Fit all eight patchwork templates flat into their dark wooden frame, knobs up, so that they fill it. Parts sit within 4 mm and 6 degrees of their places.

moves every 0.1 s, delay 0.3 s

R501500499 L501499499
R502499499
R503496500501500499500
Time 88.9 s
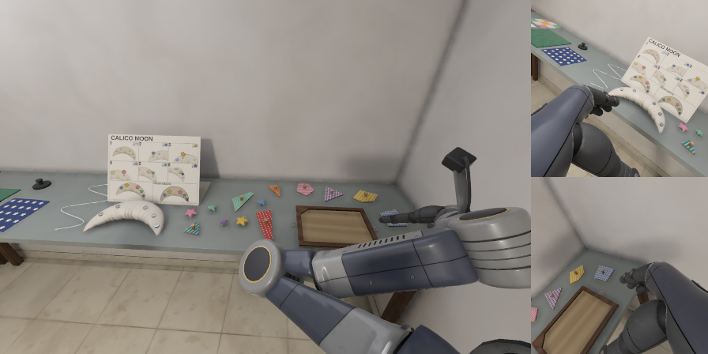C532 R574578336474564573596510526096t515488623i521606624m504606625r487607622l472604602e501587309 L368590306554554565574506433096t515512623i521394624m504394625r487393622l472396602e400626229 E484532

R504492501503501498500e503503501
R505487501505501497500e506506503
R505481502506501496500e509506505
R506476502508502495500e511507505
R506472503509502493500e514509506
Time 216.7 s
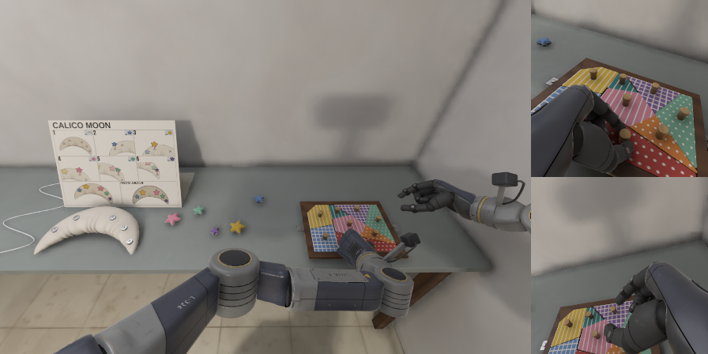C541 R592607347425561524531500595017t515525624i515569625m507543574r490541566l479539559e617596234 L569643339553572545563503422005t516469624i516441626m507456571r491459563l479461557e483601292 E500541

R501499499500501500500 L498479497l500500502e499492506
L494477490500501500500m500500502e495494508
L490478482501502499500r500500501e489499508
L484479471501503498500
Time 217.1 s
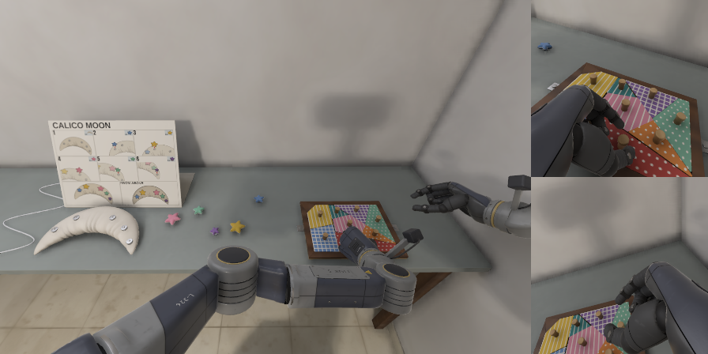C541 R598607346426560530538500592017t515525624i515569625m507543574r490541566l479539559e617596231 L569638339553572545563503422016t515475624i515432626m507456573r491459565l479461558e482600293 E500541

L478481464501504498500
L471483465501506498500
L466484470501507497500e467510507
L460484480502508496500e457509509
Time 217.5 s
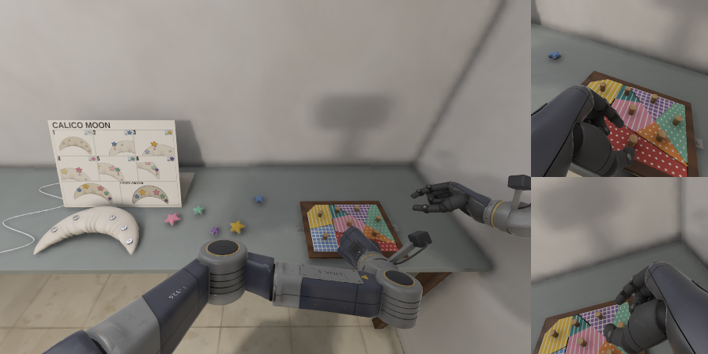C541 R598607346426560530538500592017t515525624i515569625m507543574r490541566l479539559e617596231 L564628329556570544560502420016t515475624i515431626m507456574r491459566l479461559e477599296 E500541

L455484489502509496500e447509508
L454483492501509496500e444507505
L458484491501509496500e448504501
L469487491501507497500e460502499
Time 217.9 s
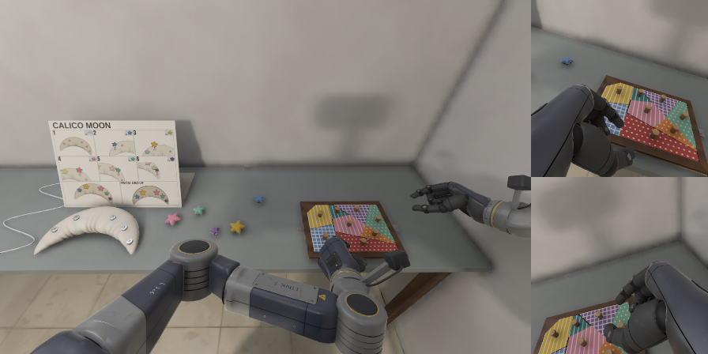C541 R598607346426560530538500592017t515525624i515569625m507543574r490541566l479539559e617596231 L549621318564566539551501414016t515475624i515431626m507456574r491459566l479461559e462604299 E500541

L480491493501504498500e475500499
L490496496
hold
hold
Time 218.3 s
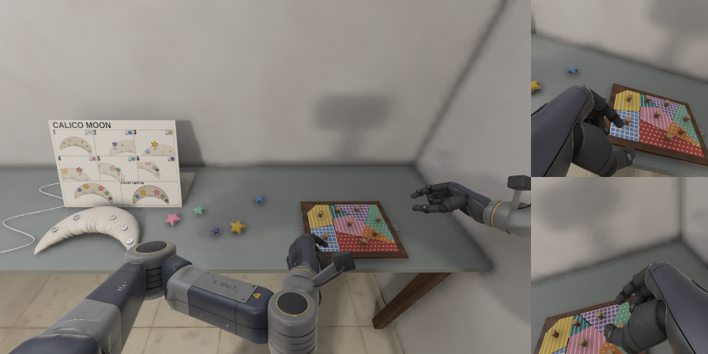C541 R598607346426560530538500592017t515525624i515569625m507543574r490541566l479539559e617596231 L534615314572562532540500408016t515475624i515431626m507456574r491459566l479461559e441606300 E500541

hold
L499499499
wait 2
R498498499
hold
R499499499
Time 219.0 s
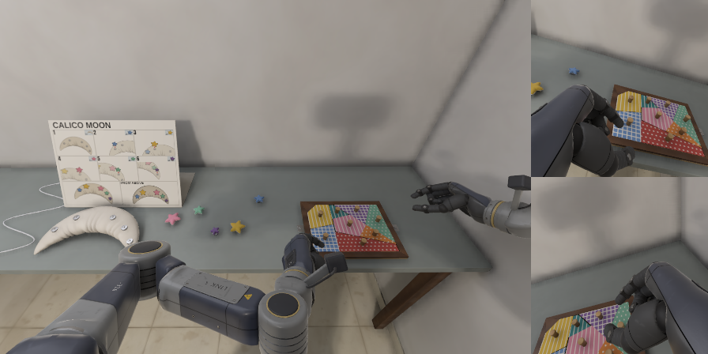C541 R598607346426560530538500592017t515525624i515569625m507543574r490541566l479539559e617596231 L532614314572562531540500408016t515475624i515431626m507456574r491459566l479461559e438606300 E500541

hold
hold
hold
hold
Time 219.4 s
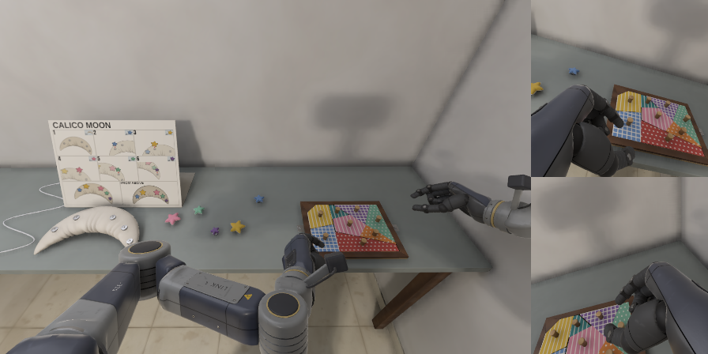C541 R598607346426560530538500592017t515525624i515569625m507543574r490541566l479539559e617596231 L532614314572562531540500408016t515475624i515431626m507456574r491459566l479461559e438606300 E500541

hold
hold
hold
hold
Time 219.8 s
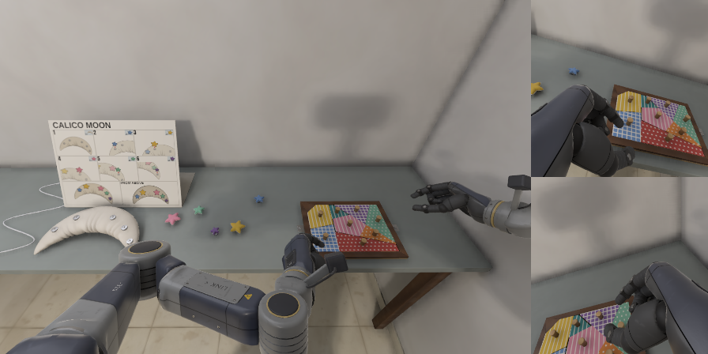C541 R598607346426560530538500592017t515525624i515569625m507543574r490541566l479539559e617596231 L532614314572562531540500408016t515475624i515431626m507456574r491459566l479461559e438606300 E500541

hold
